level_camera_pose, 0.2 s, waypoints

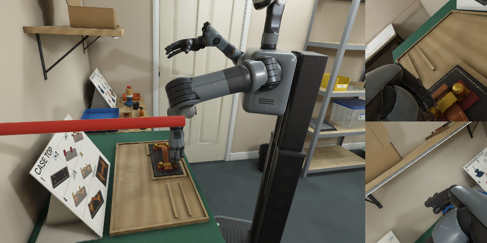R -23 110 1179, -50 40 -77, -82 5 57, 96, tips 17 -13 122, 29 106 124, 6 107 125, -18 107 121. L -15 565 896, 0 100 -1, -16 1 99, 6, tips 17 -36 124, 25 -59 125, 6 -57 125, -13 -41 61. Base. Camera 1440, 2 38 92, 100 -5 0
R494527545450540423418505557096t500500500i500500500m500500500r500500500 L496641474500600499484501599006t500500500i500500500m500500500r500500500 B500500500

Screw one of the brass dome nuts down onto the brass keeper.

R494528545 L496640474500600498474502597006t500501500
